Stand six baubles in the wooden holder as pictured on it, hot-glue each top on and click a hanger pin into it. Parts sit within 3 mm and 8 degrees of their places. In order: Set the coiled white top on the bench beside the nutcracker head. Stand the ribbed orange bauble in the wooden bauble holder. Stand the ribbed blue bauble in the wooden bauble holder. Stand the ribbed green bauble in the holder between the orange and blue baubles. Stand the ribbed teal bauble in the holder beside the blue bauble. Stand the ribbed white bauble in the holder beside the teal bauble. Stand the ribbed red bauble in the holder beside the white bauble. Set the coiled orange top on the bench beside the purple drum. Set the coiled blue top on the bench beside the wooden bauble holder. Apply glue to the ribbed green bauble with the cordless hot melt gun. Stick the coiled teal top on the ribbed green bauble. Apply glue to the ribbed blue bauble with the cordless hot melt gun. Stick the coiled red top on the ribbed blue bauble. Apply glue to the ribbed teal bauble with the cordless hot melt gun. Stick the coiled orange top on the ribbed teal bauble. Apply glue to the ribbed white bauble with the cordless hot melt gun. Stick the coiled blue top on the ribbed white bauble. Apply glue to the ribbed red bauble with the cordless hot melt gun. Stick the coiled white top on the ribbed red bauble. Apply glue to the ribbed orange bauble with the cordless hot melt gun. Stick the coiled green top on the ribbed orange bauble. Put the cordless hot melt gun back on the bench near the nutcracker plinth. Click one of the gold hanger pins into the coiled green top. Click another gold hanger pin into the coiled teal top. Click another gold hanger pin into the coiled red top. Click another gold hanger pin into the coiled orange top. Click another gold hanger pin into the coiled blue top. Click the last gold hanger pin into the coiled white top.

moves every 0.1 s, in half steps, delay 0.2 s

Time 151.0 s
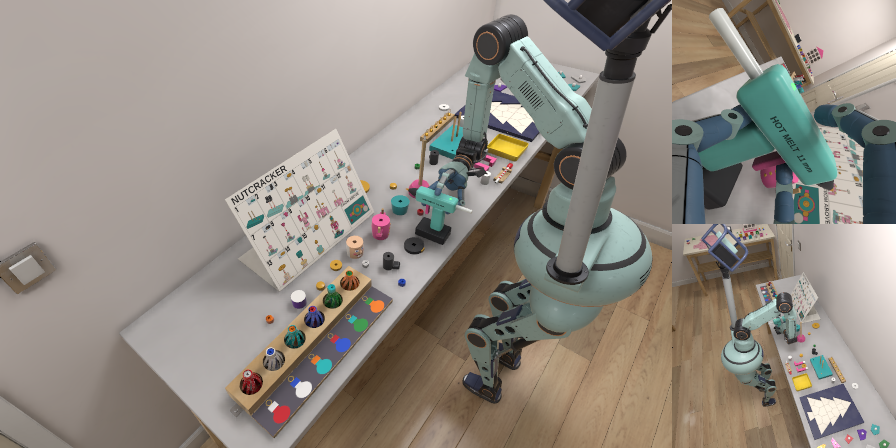C545 R563708481444514418425450543066t500460647i534520647m463522647e599612525

Ri499500500m502499499
Rt500504499i495497498m506496498
R500500500t500508498i491495497m511494497
Rt500508498i490494497m511494498
Rm510494498
hold
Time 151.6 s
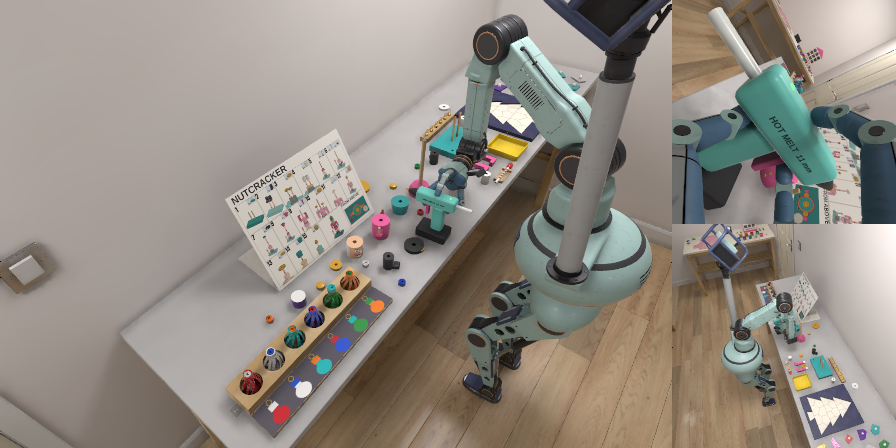C545 R562708481444514418425450543061t500461646i531518646m465520646e599612525

Rm507495499
R500500500
R500496500
R500472500
R500444500
R502432499t500506499i496496499m508498498
R500434500
